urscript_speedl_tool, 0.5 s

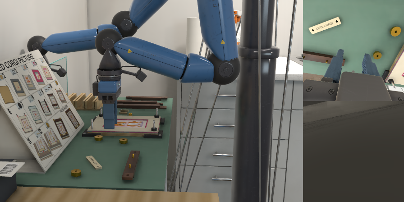R -400 374 1472, 1 100 0, 7 0 100, 34. L -115 328 1119, 0 100 -1, 6 1 100, 42. Base. Camera 418, 0 23 97, 100 0 0

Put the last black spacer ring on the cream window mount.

speedl(in_tool([0.002, 0.000, 0.008, 0.00, 0.00, 0.00]), a=5) # right
rq_move(162) # right
speedl(in_tool([0.000, 0.000, 0.000, 0.00, 0.00, 0.00]), a=5) # left
rq_move(141) # left
set_base([0.000, 0.000, 0.000])
